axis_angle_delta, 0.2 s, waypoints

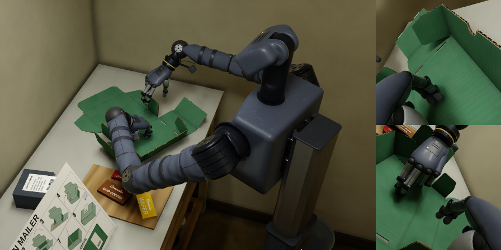R 630 -145 94, 8 13 -99, 14 98 14, 82, tips 15 -2 125, 23 96 125, 6 96 125, -10 40 66, -22 39 60. L 566 21 18, 14 -4 -99, 15 99 -2, 60, tips 15 -8 124, 23 -81 125, 7 -84 125, -10 -41 65, -21 -39 58. Base. Camera -499 1075 1486, 45 -58 -68, -76 -64 4

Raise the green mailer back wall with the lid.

right position: 0.2 0.0 -0.8; rotation: 0.11 0.98 -0.17 0.2; gripper: 6.9; thumb: 0.0 0.6 0.0; index: 0.0 -0.8 0.0; middle: 0.1 -0.8 0.0; ring: 0.0 0.0 -0.1; little: 0.0 0.0 0.0
left position: 0.0 0.2 -1.7; rotation: 0.89 0.44 -0.09 0.9; gripper: 5.6; thumb: 0.0 -0.3 0.0; index: 0.1 -0.2 0.1; middle: 0.0 0.1 0.0; ring: 0.0 0.0 -0.1; little: 0.0 0.0 0.0
base: 0.0 0.0 0.1
